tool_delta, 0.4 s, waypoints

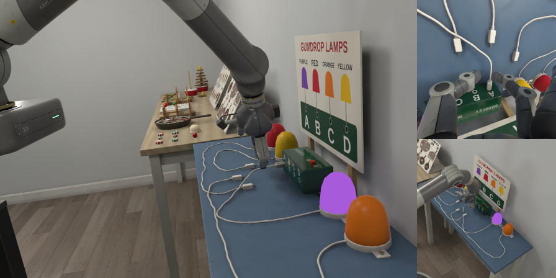R 106 327 978, 6 94 33, -7 -33 94, 23, tips 0 -24 176, 30 124 157, 0 22 178, -30 124 157. Camera 400, -3 25 97, 99 12 0

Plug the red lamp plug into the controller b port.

R537472491531501494499t500500500i500500500m500500500r500500500
